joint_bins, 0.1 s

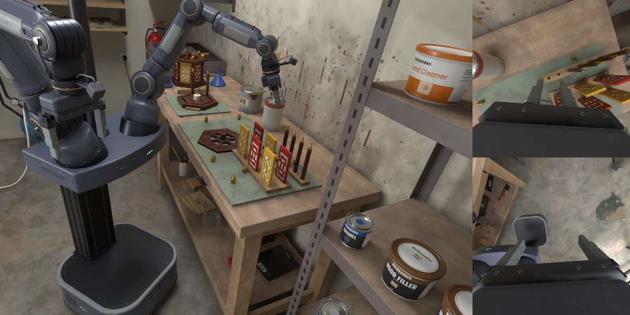R joints 9 -7 3 102 -20 84 -4, 331 -331 1187, 0 0 -100, 0 -100 0, 110. L joints 15 21 3 80 -29 57 22, 547 413 1122, 30 15 -94, 44 -90 0, 34. Torso joints 577. Base. Camera 897 -729 1546, -35 79 -51, 89 45 10

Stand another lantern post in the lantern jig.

128 128 128 128 128 128 128 255 124 140 130 117 126 130 125 78 128 128 128 128
